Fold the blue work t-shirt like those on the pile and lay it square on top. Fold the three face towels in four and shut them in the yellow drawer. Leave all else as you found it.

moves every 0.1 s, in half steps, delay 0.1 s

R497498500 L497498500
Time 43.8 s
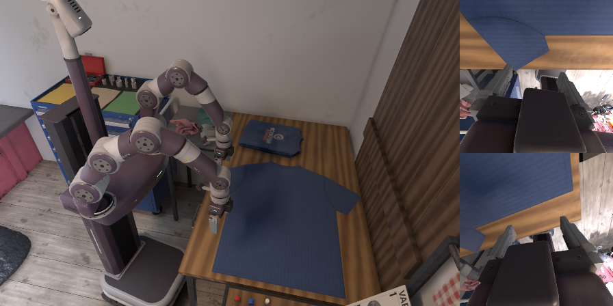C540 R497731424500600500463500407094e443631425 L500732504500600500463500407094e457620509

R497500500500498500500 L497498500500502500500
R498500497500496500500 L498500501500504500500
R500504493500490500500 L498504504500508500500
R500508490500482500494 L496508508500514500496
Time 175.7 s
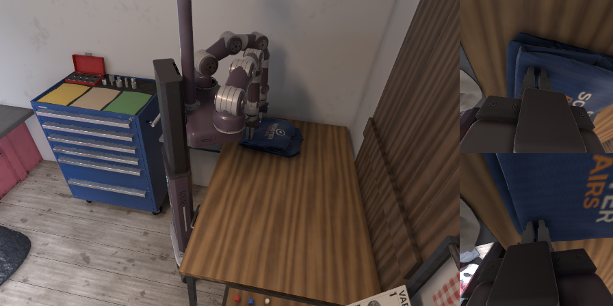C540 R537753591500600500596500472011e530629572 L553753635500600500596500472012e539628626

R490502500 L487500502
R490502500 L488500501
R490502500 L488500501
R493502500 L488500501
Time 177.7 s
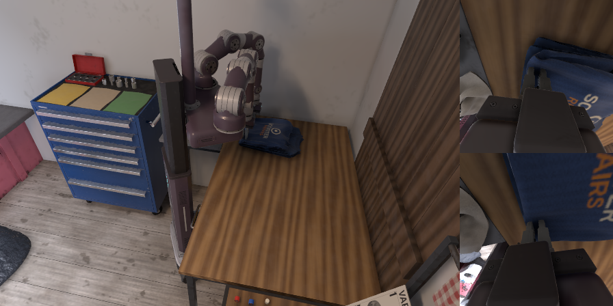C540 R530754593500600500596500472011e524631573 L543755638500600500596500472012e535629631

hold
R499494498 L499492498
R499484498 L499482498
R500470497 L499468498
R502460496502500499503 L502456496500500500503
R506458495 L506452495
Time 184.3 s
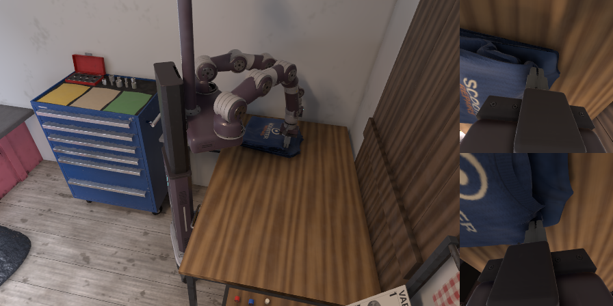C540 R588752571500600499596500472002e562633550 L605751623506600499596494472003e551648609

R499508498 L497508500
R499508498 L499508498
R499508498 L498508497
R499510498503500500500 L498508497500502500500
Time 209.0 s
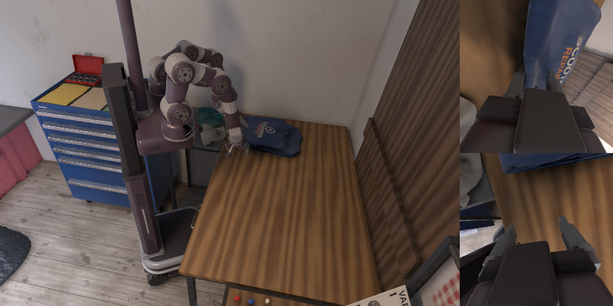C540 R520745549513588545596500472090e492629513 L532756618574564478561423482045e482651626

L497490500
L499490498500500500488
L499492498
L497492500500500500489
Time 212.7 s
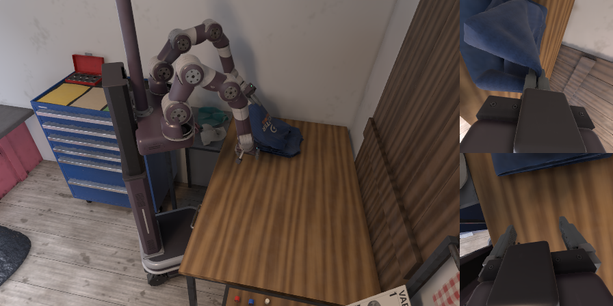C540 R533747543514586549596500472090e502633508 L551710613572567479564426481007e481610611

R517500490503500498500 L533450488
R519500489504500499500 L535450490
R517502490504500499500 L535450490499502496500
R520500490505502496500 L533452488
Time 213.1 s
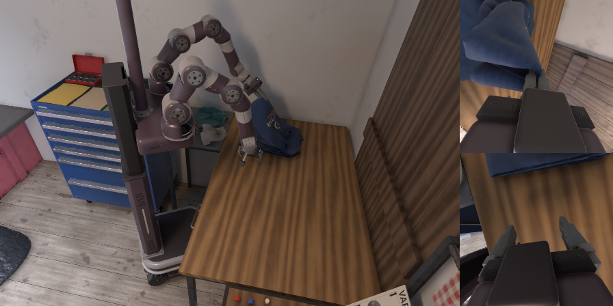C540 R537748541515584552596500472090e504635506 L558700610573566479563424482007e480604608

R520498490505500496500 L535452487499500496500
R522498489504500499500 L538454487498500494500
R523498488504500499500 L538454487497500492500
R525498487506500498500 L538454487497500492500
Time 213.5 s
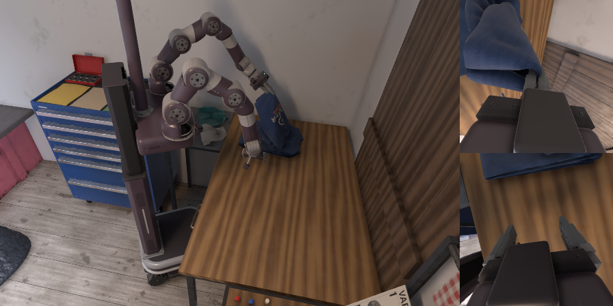C540 R542748539516582555596500472090e507637503 L567690608575563478560422482007e480601605

R525498487506500498500 L538456487497500492500
R521498487503502498500 L532462489498500494500
R516498491503502498500 L523470491499500496500
R511498495 L515478494499500496500
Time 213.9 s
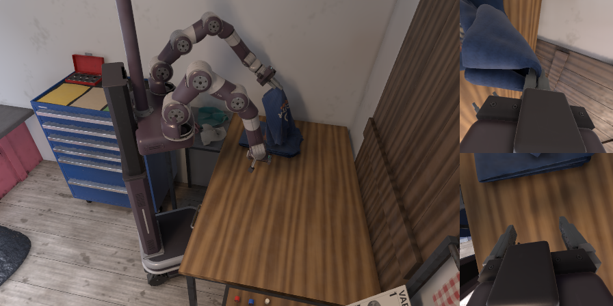C540 R548748536517580558596500472090e510639500 L576681605577559477557419484007e481600603

R505498496502500499500 L508488497
L503492500500500497500
hold
L497496500
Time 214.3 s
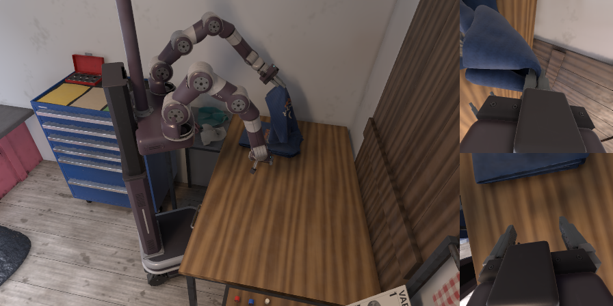C540 R549748535517579559596500472090e511640499 L578678604578558477555418484007e482600602

hold
hold
hold
L496498501
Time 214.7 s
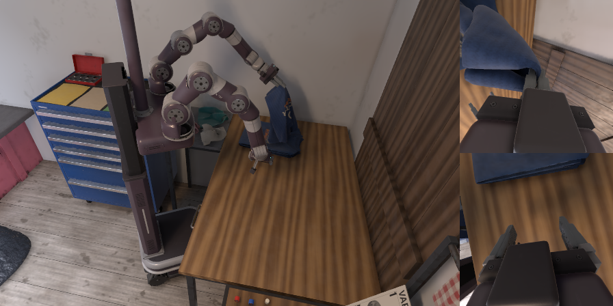C540 R549748536518579559596500472090e511640499 L578678604579557477555418484007e482600602

R498498501
hold
hold
hold
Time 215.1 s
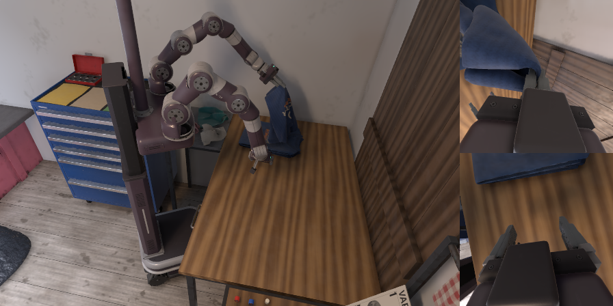C540 R550748536518579559596500471090e511640499 L578678605579557477555418484007e482600602

B500499498
B500496490
R497498500 L497496500 B501490477
B501483464
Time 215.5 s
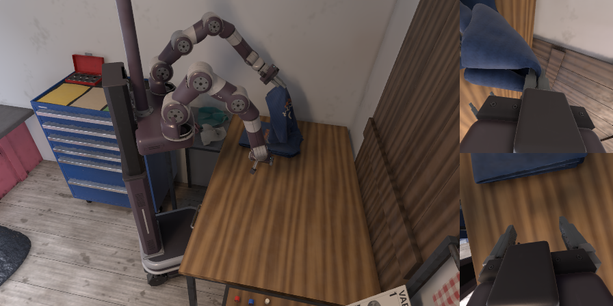C540 R550748534518579559595500470090e510640497 L579678602578557476555418483007e483600600

B501478451
L500498490 B501474441
B501470433
B501468430
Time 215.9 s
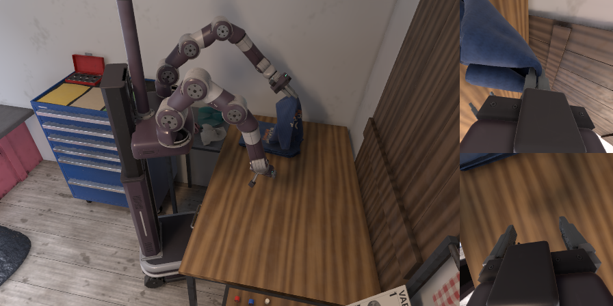C540 R552748507527579556590500457090e507640476 L591678570574557465552418475007e495600583

B500468428
B500469430
B501471435
B501475444
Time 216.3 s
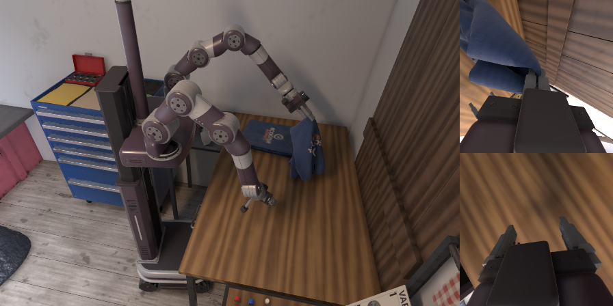C540 R547748466538579549579500438090e497640446 L599678519565557450545418464007e508600552

B501480454
B501486467
B500491480
hold
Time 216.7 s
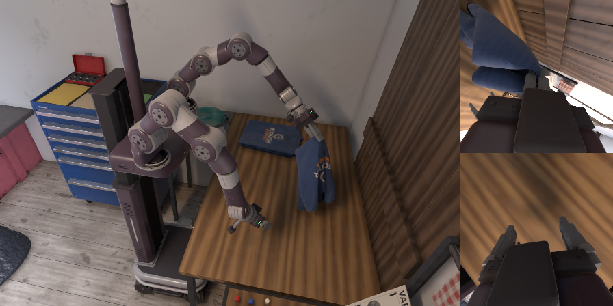C540 R539748440545578543569500428090e487640428 L598678485557558441540418458007e513600532

hold
hold
hold
hold
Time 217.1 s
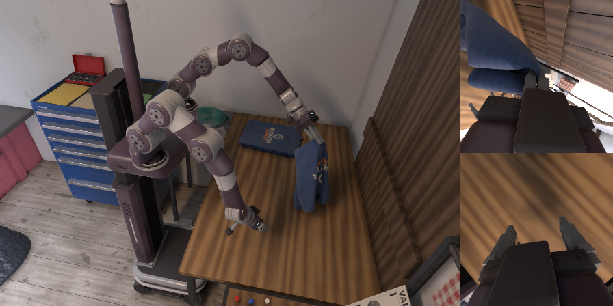C540 R538748438545579542568500427090e486640426 L598678483556557440539418458007e513600530

hold
hold
hold
hold
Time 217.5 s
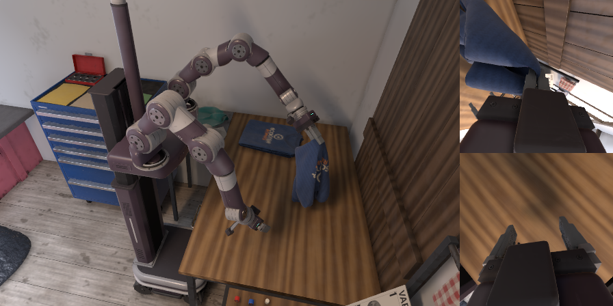C540 R538748438545579542568500427090e486640426 L598678483556557440539418458007e513600530

hold
hold
hold
hold
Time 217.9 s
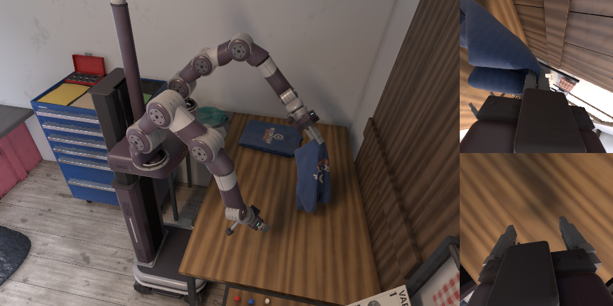C540 R538748438545579542568500427090e486640426 L598678483556557440539418458007e513600530

hold
hold
hold
hold
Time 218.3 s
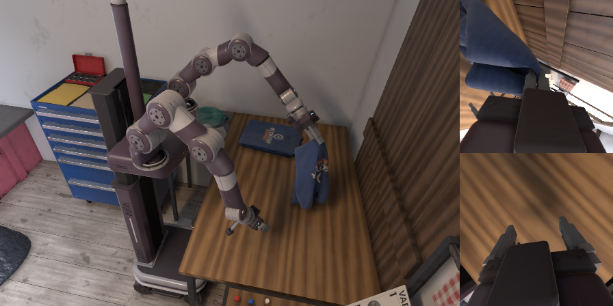C540 R538748438545579542568500427090e486640426 L598678483556557440539418458007e513600530

hold
hold
hold
hold
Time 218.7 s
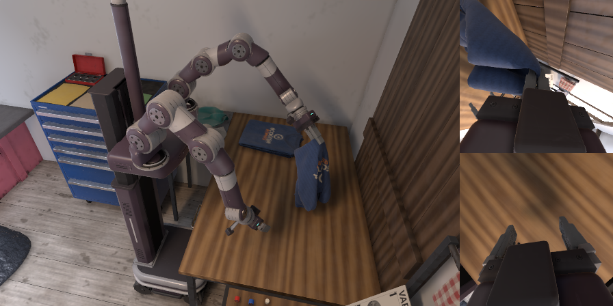C540 R538748438545579542568500427090e486640426 L598678483556557440539418458007e513600530

hold
hold
hold
hold
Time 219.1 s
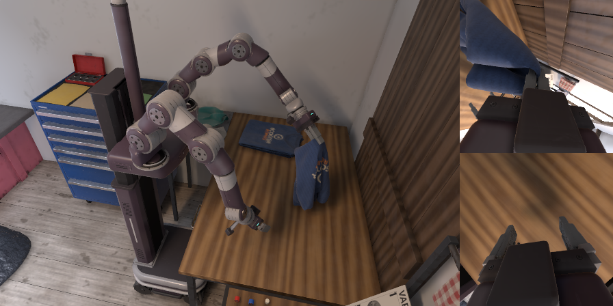C540 R538748438545579542568500427090e486640426 L598678483556557440539418458007e513600530

hold
hold
hold
hold
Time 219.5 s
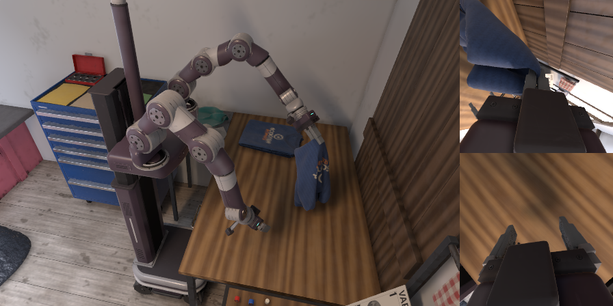C540 R538748438545579542568500427090e486640426 L598678483556557440539418458007e513600530

hold
hold
hold
hold
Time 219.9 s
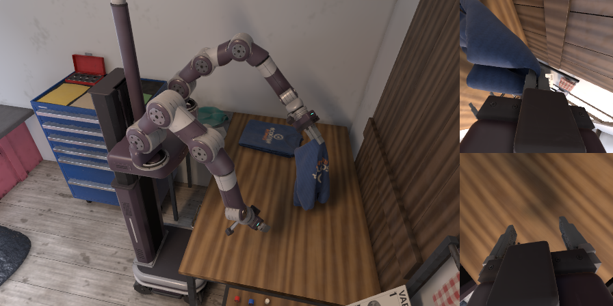C540 R538748438545579542568500427090e486640426 L598678483556557440539418458007e513600530

hold
hold
hold
hold
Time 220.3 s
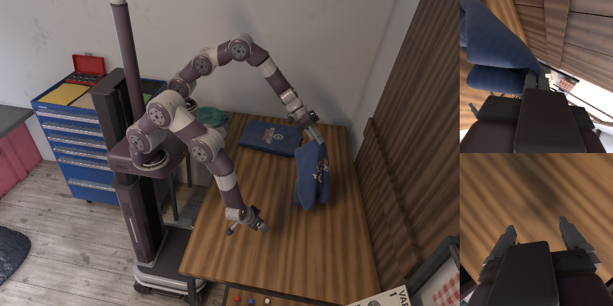C540 R538748438545579542568500427090e486640426 L598678483556557440539418458007e513600530

hold
hold
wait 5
R496496501500498500500 L498494504500498500500
R492494499500496500500 L496492508503494500500
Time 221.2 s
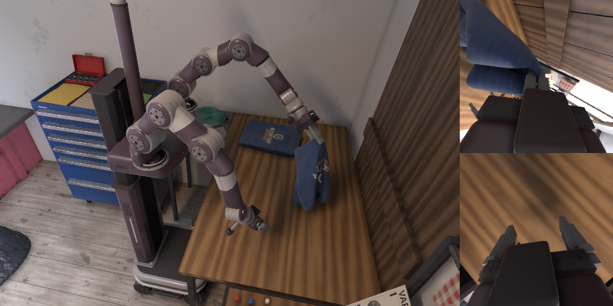C540 R538748438545579542568500427090e486640426 L598678483556557441539418458007e513600530

R485492496498494501500 L495486514506488501500
R479490495498490501500 L493482520507482500500
R472486493498486501500 L486480528511476502500
R469484491498482501500 L476480535514470505500
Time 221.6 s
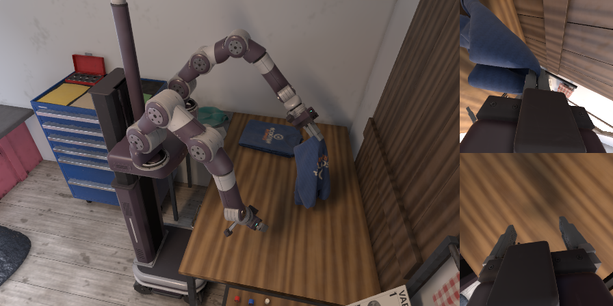C540 R535746437542579544573500431090e485638425 L597675487562560450544420459007e510597529

R466484490497482502500 L465484540514468509500
R465484489497482502500 L453490544514470512500
R466482490497482502500 L442494542513474515500
R466484490500482503500 L435500540514476519500
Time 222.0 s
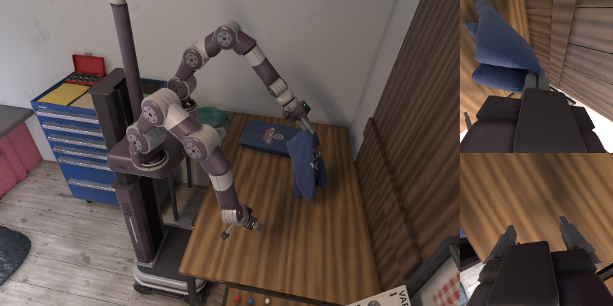C540 R527743434535581548581499442090e483634422 L589672495566569471559428463007e501589529

R469484491498482501500 L429502539513476521500
R471486491497484502500 L425506537512478523500
R471488494497484502500 L421508530512484523500
R472488493498486501500 L417510526509486523500
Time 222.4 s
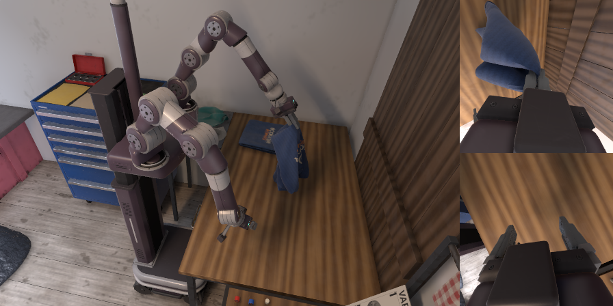C540 R521740432527582550588500453090e481630419 L574673503558581487575442469007e492581529

R474488492498488501500 L418508523508486524500
R475488493498488501500 L418508520506488525500
R478488494498486501500 L419506517506490525500
R479488495498488501500 L419506514504492526500
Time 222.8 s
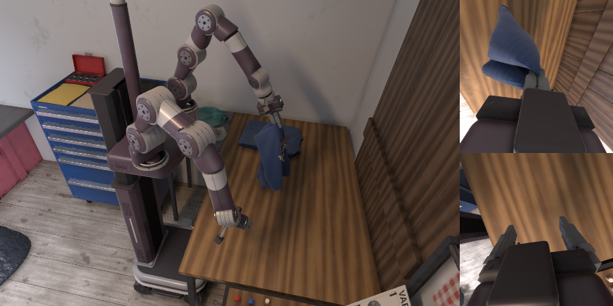C540 R515738430522583552592499462090e480627417 L556674507543590496587457474007e484577530

R478490496498488501500 L418504513504492526500
R476490495498488501500 L417502511503494525500
R478488494498488501500 L415502510502496526500
R479488495498490501500 L417500508500496527500
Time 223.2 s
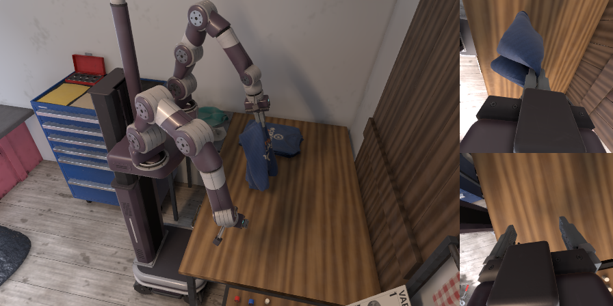C540 R511736428517584552596500470090e478625416 L538676509526596500594474478007e477574531

R479490495498490501500 L418500506500496527500
R482490496498490501500 L419498504499496526500
R485492496498492501500 L431496503499498523500
R486494498498492501500 L445496503500498517500
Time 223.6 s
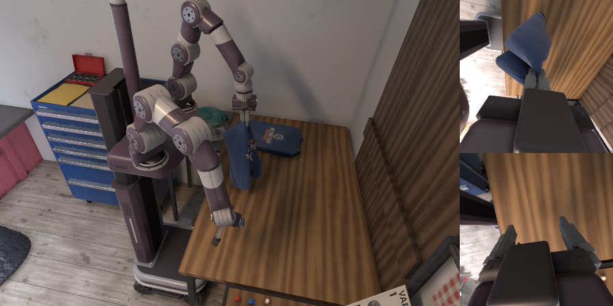C540 R507734427512584552597500478090e477623416 L521676510508600500598492481007e471572534

R492496499 L461498501499498513500
R494496499 L478498501499500508500
R496498501499498498500 L488498501
R497498502
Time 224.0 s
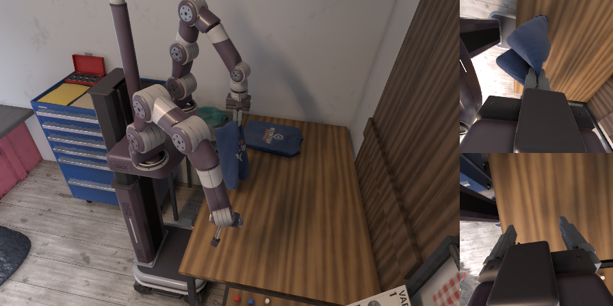C540 R505733426510585552598500481090e476622415 L514675510501600500598499481007e469571534

R498498501500500500500
R498498501
hold
hold
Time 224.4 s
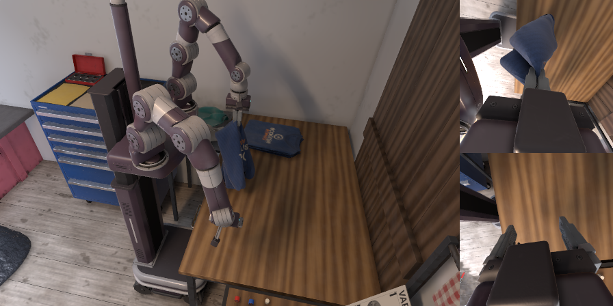C540 R505733426510585552598500481090e476622415 L514675509500600500598500481007e469571535

hold
hold
hold
hold
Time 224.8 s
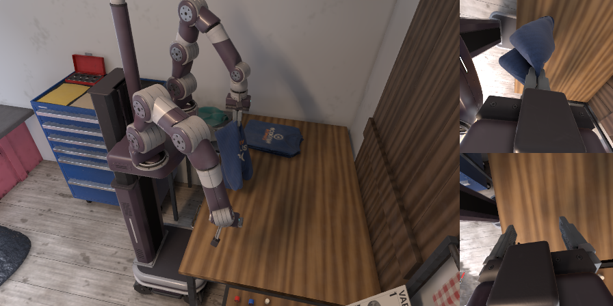C540 R505733426510585552598500481090e476622415 L514675509500600500598500481007e469571535

hold
hold
hold
hold
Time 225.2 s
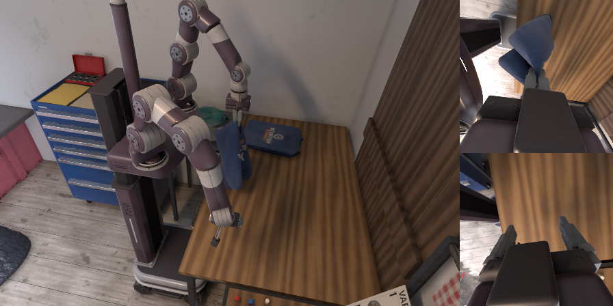C540 R505733426510585552598500481090e476622415 L514675509500600500598500481007e469571534

hold
hold
hold
hold
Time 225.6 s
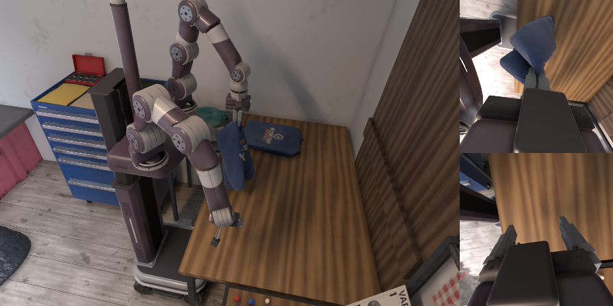C540 R505733426510585552598500481090e476622415 L514675509500600500598500481007e469571534

hold
hold
hold
hold
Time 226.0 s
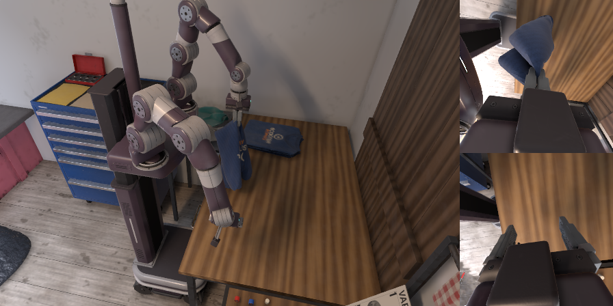C540 R505733426510585552598500481090e476622415 L514675509500600500598500481007e469571534

hold
hold
hold
hold
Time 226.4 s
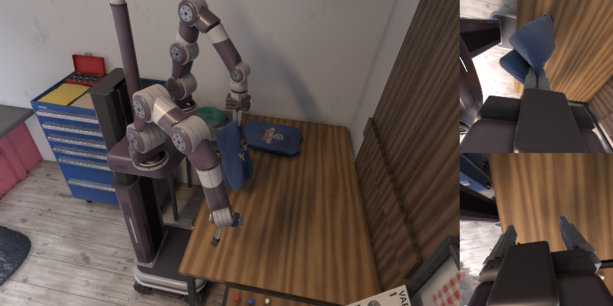C540 R505733426510585552598500481090e476622415 L514675509500600500598500481007e469571534

hold
hold
hold
hold
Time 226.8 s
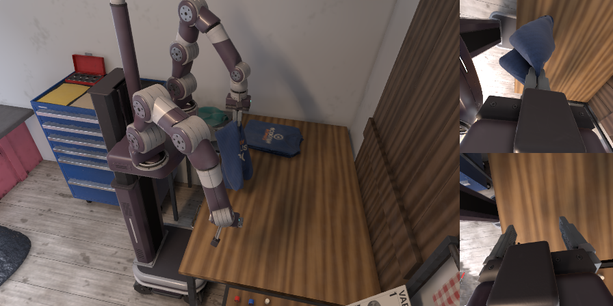C540 R505733426510585552598500481090e476622415 L514675509500600500598500481007e469571534

hold
hold
L501502502
L506508501
L513518501
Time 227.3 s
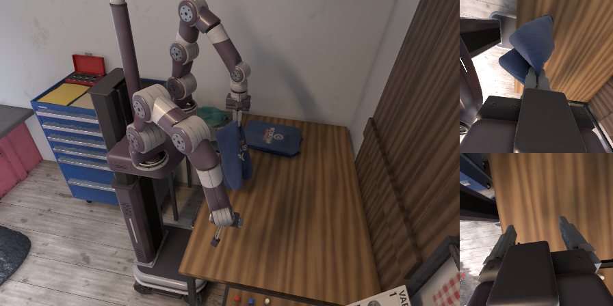C540 R505733426510585552598500481090e476622415 L514676509500600500598500481007e469571534

L520526497
L531534495500500500500
L538542495
L541544495
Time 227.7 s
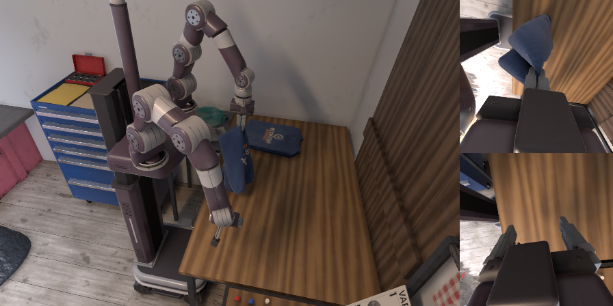C540 R505733426510585552598500481090e476622415 L519682509500600500598500481007e477574531

L542542494
L541542492
L544542493
L546542491
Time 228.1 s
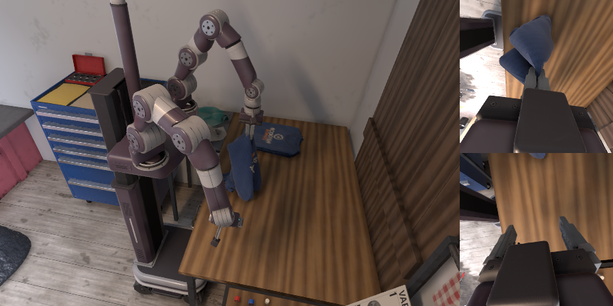C540 R505733426510585552598500481090e476622415 L529692507499600500598501481007e490581526

L546542491
L544542493
L542542494
L542544494499500496500
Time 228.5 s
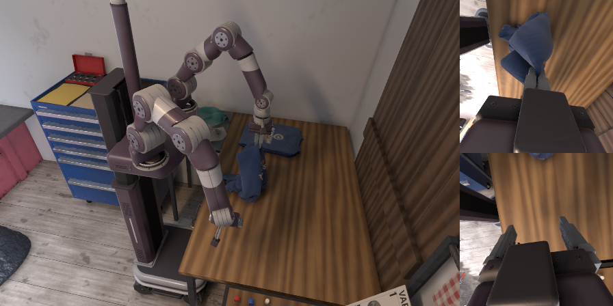C540 R505733426510585552598500481090e476622415 L539702505499600500598501481007e501589522

L541546492
L540546493498500494500
L540546493
L541548492498500494500
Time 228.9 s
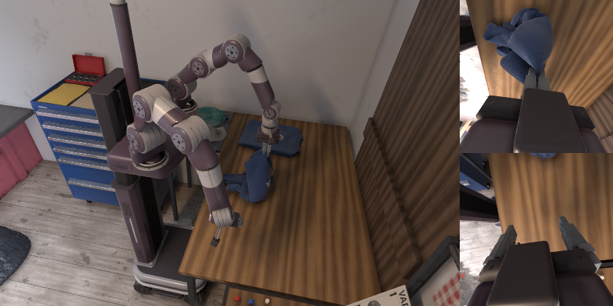C540 R505733426510585552598500481090e476622415 L549712503501600500598499481007e510599519

L541548492500500493500
L541546495
L542546494498500494500
L542546494497500492500
